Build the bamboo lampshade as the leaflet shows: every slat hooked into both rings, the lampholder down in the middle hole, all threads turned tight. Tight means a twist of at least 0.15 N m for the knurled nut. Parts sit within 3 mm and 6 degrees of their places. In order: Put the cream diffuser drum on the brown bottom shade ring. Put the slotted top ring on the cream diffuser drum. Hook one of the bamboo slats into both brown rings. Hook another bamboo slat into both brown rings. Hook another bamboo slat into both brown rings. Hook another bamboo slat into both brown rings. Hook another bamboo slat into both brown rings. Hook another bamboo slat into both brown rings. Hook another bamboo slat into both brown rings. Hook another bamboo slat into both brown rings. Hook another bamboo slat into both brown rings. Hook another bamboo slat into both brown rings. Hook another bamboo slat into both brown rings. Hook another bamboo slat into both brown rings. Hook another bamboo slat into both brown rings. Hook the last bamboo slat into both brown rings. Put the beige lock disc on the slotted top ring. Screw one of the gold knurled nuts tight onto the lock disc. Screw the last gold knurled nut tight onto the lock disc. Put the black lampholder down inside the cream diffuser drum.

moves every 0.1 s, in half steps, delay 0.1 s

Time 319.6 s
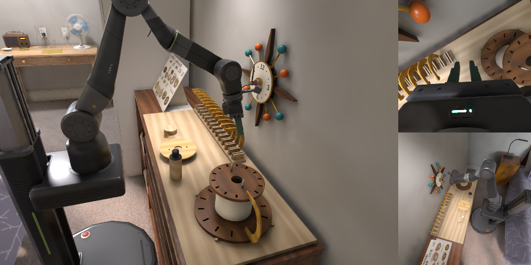C530 R545614459530596499500499400023e451506456

R496502609502454500500
R498510589502462500500
R498530559502474500500
R500548533502486500500
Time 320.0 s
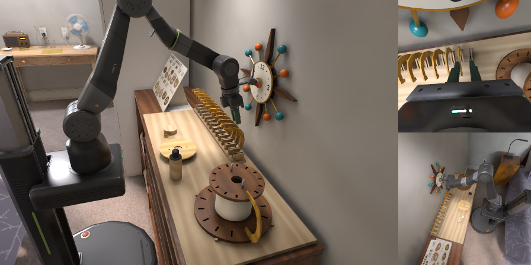C530 R544618479528596508528500404023e453508463

R499558514
R497558504500498498500
R496542497
R498524498500500500477
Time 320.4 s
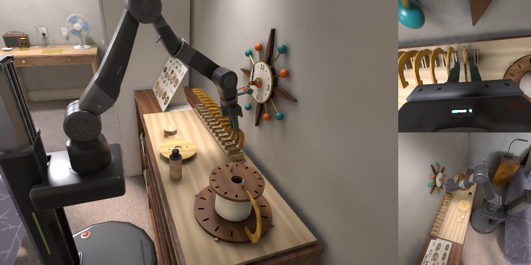C530 R544629481528596509531500405023e458511465

R498510500
hold
hold
hold
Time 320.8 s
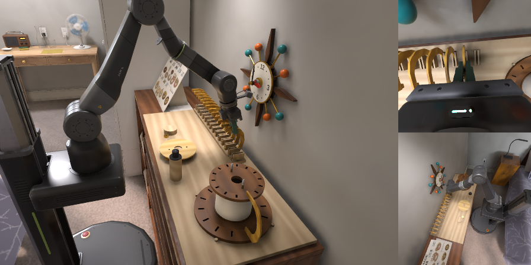C530 R544631481528596509531500405005e460512466

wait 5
R498500498
hold
hold
hold
R498480498
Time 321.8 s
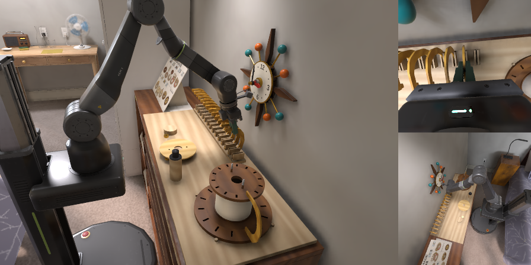C530 R544631480528596509531500405005e460512466

R498460498
R498444498
R499440494500502500500
R501454474500510500500
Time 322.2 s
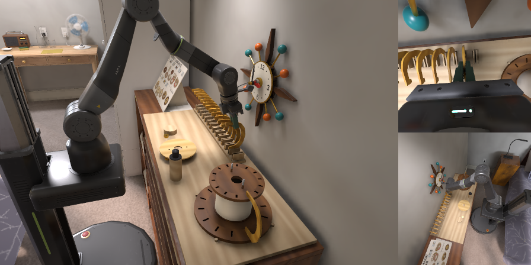C530 R544622480528596509531500405005e456510464

R502472449500520500500
R506480418500532500500
R510480392500542500500
R513484376500546500500
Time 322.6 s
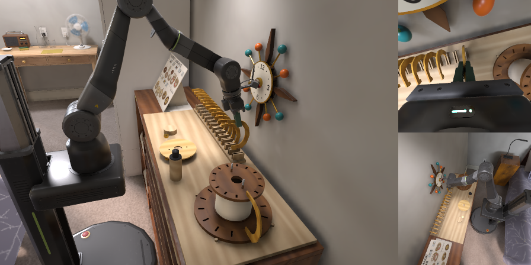C530 R546616466529596504513500401005e453507459

R515486375498548500500
R519490375498548500500
R523496376498546500500
R527502377498546498500
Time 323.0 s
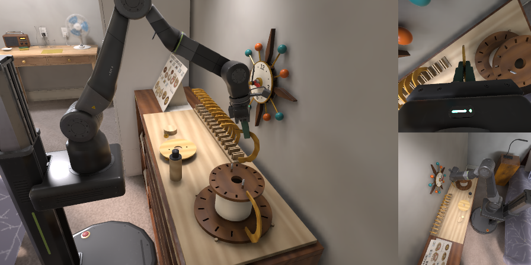C530 R550614436528596492473500404005e456508449

R529506377498546498500
R528512379500544500500
R528516379500540500500
R518522379498536500500
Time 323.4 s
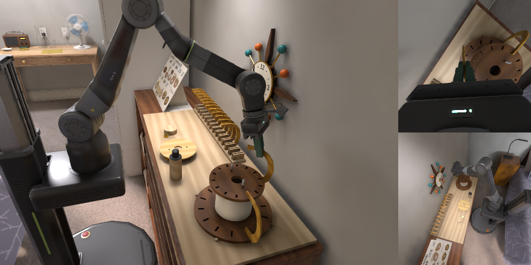C530 R556616413524596485446500416005e463512442

R503524382498530500500
R491522394498522500500
R484520409498516500500
R483520431498510500500
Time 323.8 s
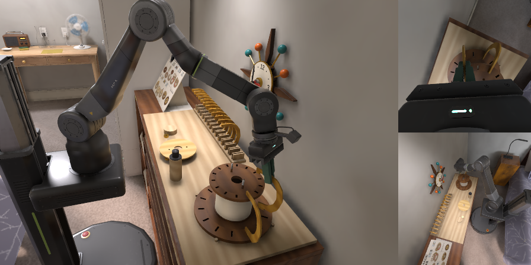C530 R557621388521596480430500428005e470518432

R485520454500506500500
R490520478
R495520493
R496512501
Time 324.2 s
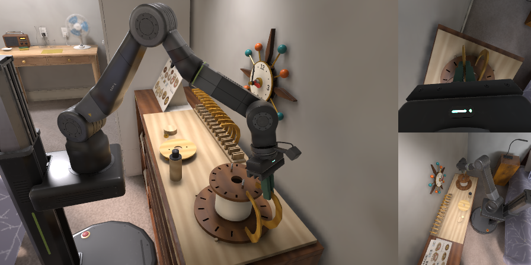C530 R555626379520596479428500431005e473521426

R498502502
hold
R498498502
hold
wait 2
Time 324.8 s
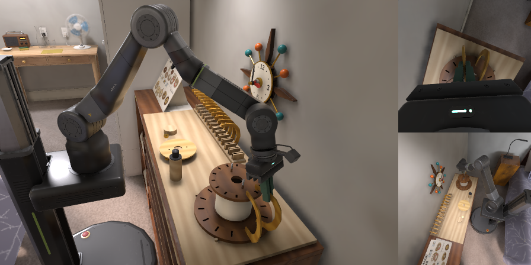C530 R555627379520596479428500431005e473521426

hold
hold
R497498504
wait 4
R498500500
R498504500
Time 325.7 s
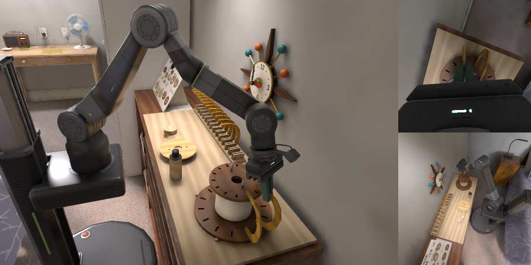C530 R555627380520596479428500431005e473521426

R498506502
R498506502
R498508502
R498508502
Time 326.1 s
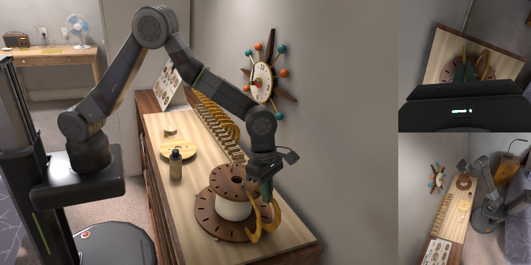C530 R555629379520596479428500431005e474522426

R498508502
R498506502
R498504502
R498502502
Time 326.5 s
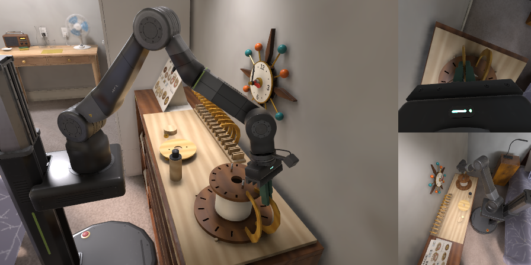C530 R555631380520596479428500431005e474523426

hold
hold
R498498502
hold
hold
hold
R498498502500500500515
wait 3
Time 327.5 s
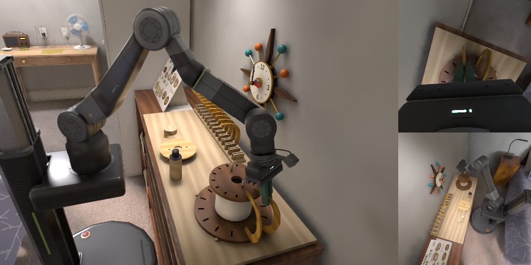C530 R555631380520596479428500431020e475523426

hold
hold
R498490500
R498474500500500498500
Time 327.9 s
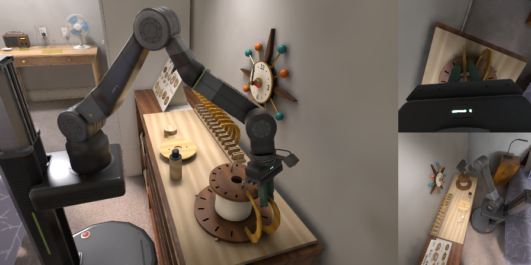C530 R555631380520596479428500431020e475523426

R497452504
R496428509498498500500
R495422525498492500503
R492442551500486500500
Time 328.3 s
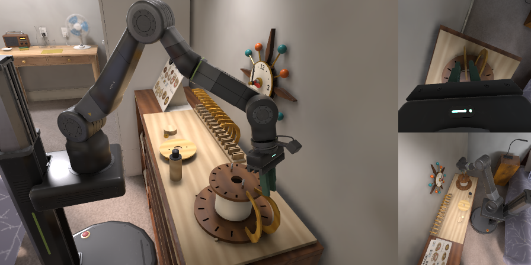C530 R555619381521595478428500430020e470519427

R488470581500478500500
R486490609500468500500
R483496625500462500500
R482498631500462500500
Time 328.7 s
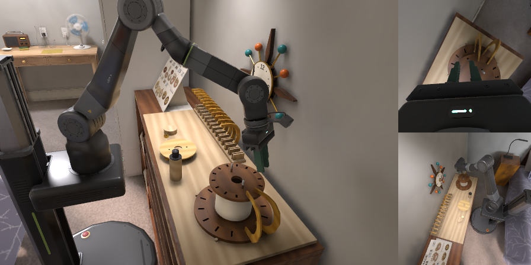C530 R553613400524595483443500418023e463512435

R482500631502462500500
R482500631502462500500
R482500631500462500500
R482500631500462500500
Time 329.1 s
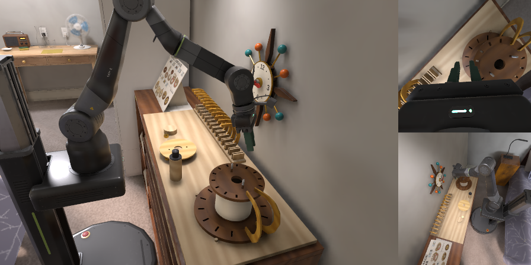C530 R549614432529595491473499404023e455507447

R482500631502462500500
R482500631502462500500
R482500629502462500500
R482498631502462500500
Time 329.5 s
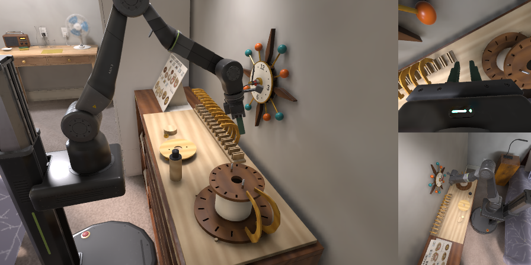C530 R545614460529596500501499400023e451506457

R483498625502462500500
R483502615502466500500
R487510595502472500500
R491528565500480500500
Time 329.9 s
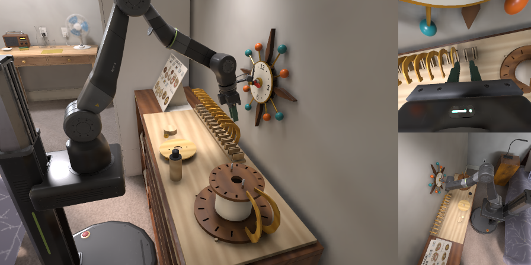C530 R542615485528596507526500403023e450507465

R495548536500490500500
R495560513502496498500
R498558502
R498542498
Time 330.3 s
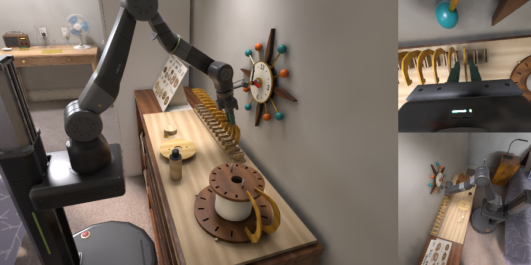C530 R541627490528595509531500405023e456511469

R498526500500500500477
R496510499
hold
hold
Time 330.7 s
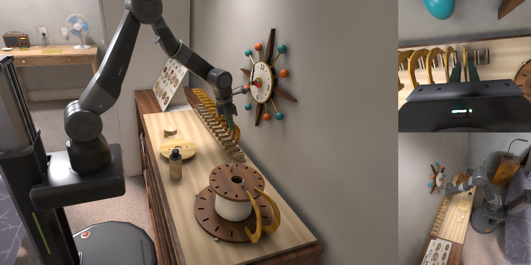C530 R541631490528595509531500405005e457512470

hold
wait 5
R500500498
hold
hold
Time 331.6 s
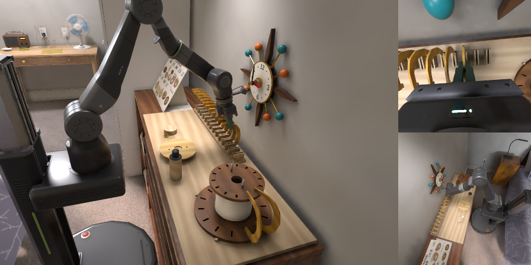C530 R541631490528596509531500405005e457512470

R498480498
R498460498
R499446496
R500444492
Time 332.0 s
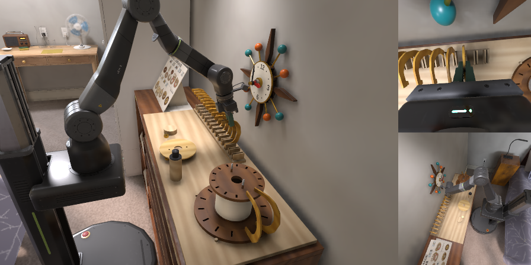C530 R541625490528595509531500405005e455511469

R502458472
R504478448
R509490416500502500500
R512492390500504500500
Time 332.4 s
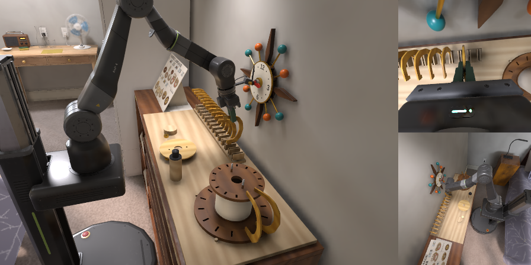C530 R542618482528595509531500405005e452508464

R512492378500506500500
R515492376498510500500
R519492377498514500500
R519494377498516500500
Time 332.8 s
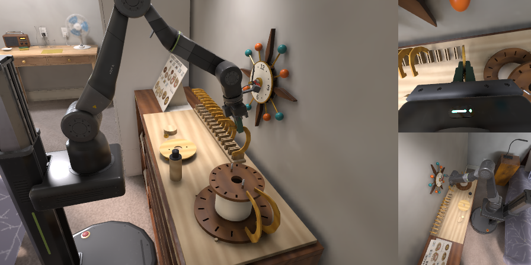C530 R546617456529595508525500403005e453507454

R521494378500522500500
R523492376500528500500
R527494377498536500500
R530496380498544500500
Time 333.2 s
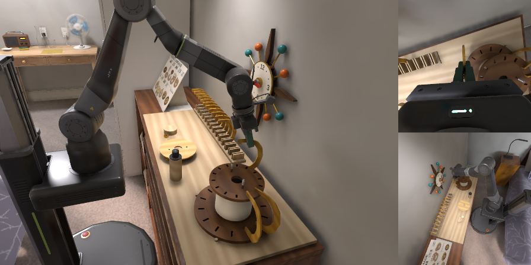C530 R551615429529596503507501400005e457508445

R534504382498548500500
R534512384498548500500
R529522396498538500500
R522530411500524500500
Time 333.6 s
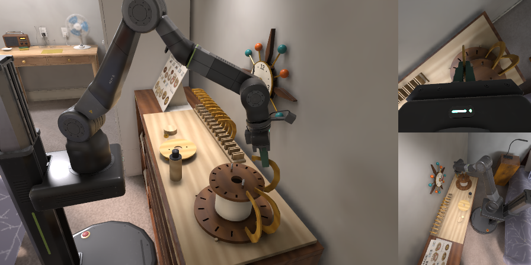C530 R559617403528596492473500404005e465514436

R513532435500512498500
R508530459498506498500
R502526480
R499522494
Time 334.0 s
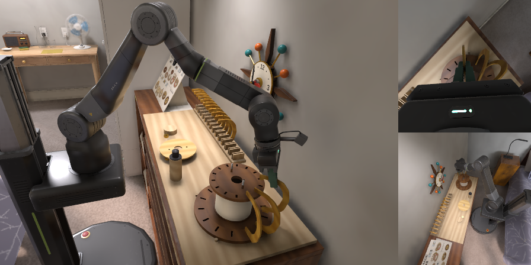C530 R562625390528596490465500406005e472520429

R498512502
R498502502
hold
hold
hold
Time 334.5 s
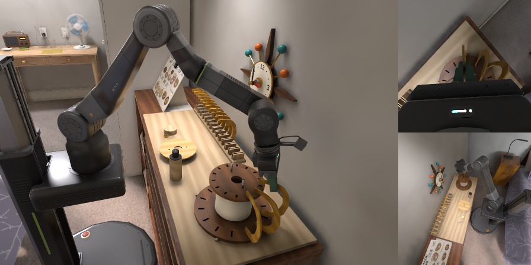C530 R562627390528595489465500406005e474521428

hold
hold
R497496504
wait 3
R498500502
R498502502
R498504502
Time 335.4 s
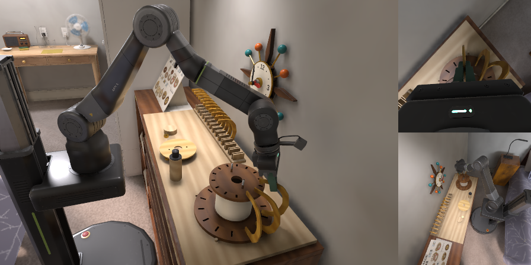C530 R562627390528595489465500406005e474521428

R498506502
R498508502
R498508502
R498506502
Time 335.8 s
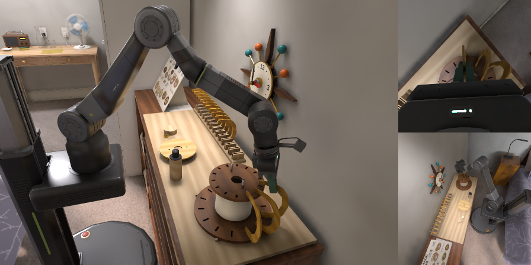C530 R562629390528595489465500406005e475522428

R498506502
R498506502
R498506502
hold
